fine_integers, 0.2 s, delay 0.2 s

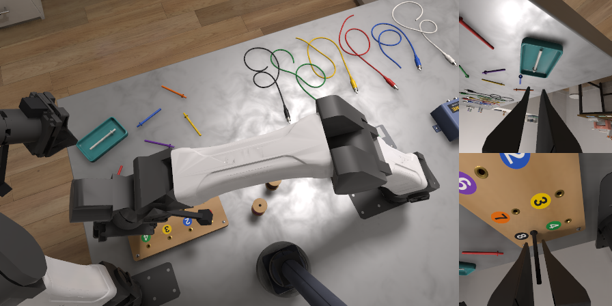R 181 229 42, 11 48 -87, -97 23 0, 18. L 383 309 84, 25 -59 -77, 92 39 0, 15. Camera 29 104 667, 34 -14 -93, -36 -93 1
18072,22917,4215,-16753,21226,4460,1773,38254,30942,8449,13953,20975,-4975,1548

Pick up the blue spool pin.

17922,22278,3117,-16945,21469,4219,2379,38908,28182,7853,13945,20981,-4992,3032
